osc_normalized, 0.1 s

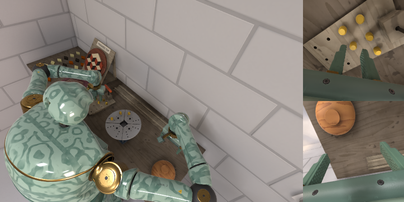R 409 -320 192, 0 0 -100, 13 99 0, 99. L 450 286 59, 0 0 -100, 52 -86 0, 29. Base. Camera -29 -420 992, 58 33 -75, 59 -80 10

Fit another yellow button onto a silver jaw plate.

[0.000, 0.000, 0.000, 0.000, 0.000, 0.000, -0.81, -0.002, 0.002, -0.001, 0.000, 0.000, 0.000, 0.48, 0.000, 0.000, 0.000]
